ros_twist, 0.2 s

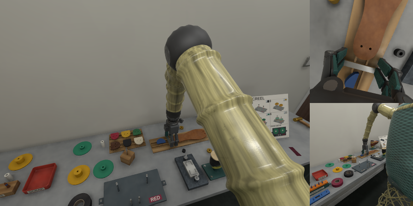R 791 -118 28, 0 -1 -100, -96 -26 0, 84. Base. Camera 139 -2 737, 84 -1 -54, -2 -100 0

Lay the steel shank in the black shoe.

twist: {linear: {x: -0.002, y: 0.000, z: -0.001}, angular: {x: 0.00, y: 0.00, z: 0.00}}
gripper: {position: 0.077}
cmd_vel: {linear: {x: 0.000, y: 0.000}, angular: {z: 0.00}}
